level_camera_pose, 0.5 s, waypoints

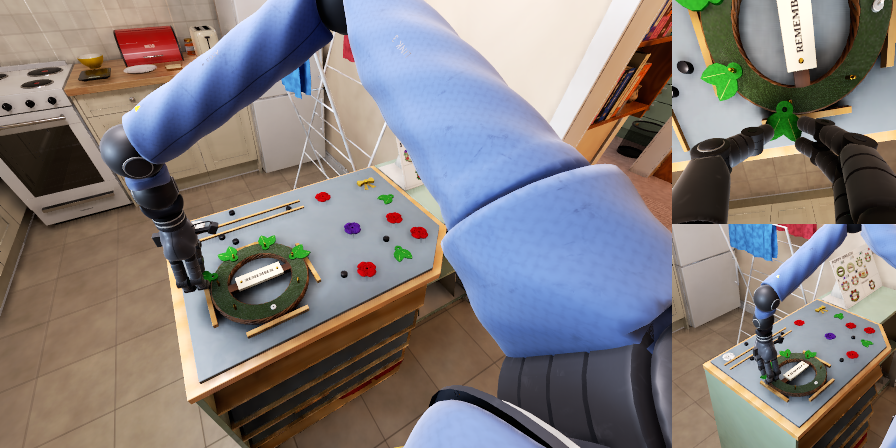R -349 596 457, -1 100 0, 26 0 -96, 28, tips 0 -25 177, 15 26 179, -15 26 179. Base. Camera 682, 0 68 74, 100 0 0
R413649364499600500526500404028t500500500i500500500m500500500 B500500500

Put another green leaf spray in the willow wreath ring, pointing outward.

R415650363499600500525500403013t500513495i500489497m500490497
